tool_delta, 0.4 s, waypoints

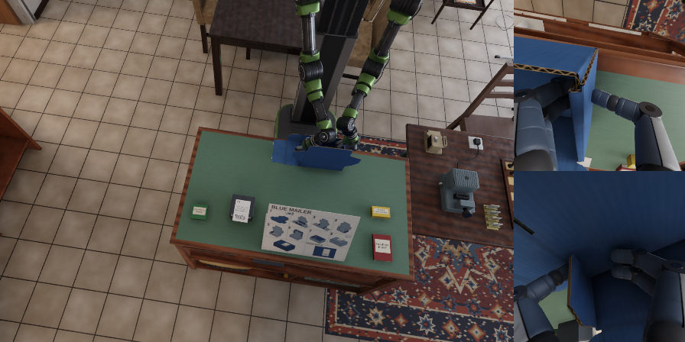R 369 1787 913, -7 95 -31, 86 -10 -50, 41, tips 0 -36 130, 12 22 131, -12 22 130. L 591 1770 965, -8 98 -16, 99 7 -9, 3, tips 0 -3 126, 12 -23 129, -12 -24 139. Base. Camera 1797, 5 90 43, 100 -5 0

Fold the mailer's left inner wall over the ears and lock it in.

R501499502500500500495t500505500i500500500m500500500 L500500500500500501497t500489490i500517491m500502500 B500500500
